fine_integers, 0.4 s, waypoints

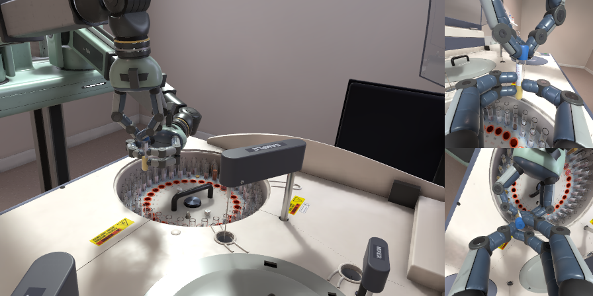R 704 -215 138, 4 10 -99, 78 61 9, 0, tips 0 -10 145, 12 13 147, -12 -4 141. L 705 -214 84, 26 -97 0, -97 -26 0, 5, tips 0 12 128, 12 -10 130, -12 -10 130. Camera 1134 -691 388, -43 81 -40, 86 50 8
70386,-21531,13774,-13667,-28119,-1660,0,0,-1031,14512,1152,1303,14681,-1151,-405,14098,70486,-21397,8430,13984,-10748,13946,514,0,1231,12831,1151,-987,12969,-1152,-999,12956

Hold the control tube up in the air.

70545,-21613,14687,-13664,-28121,-1672,0,0,811,13661,1151,-1631,13020,-1151,-991,13726,70483,-21416,8437,13985,-10749,13942,0,0,-47,11962,1151,80,12373,-1152,160,12322
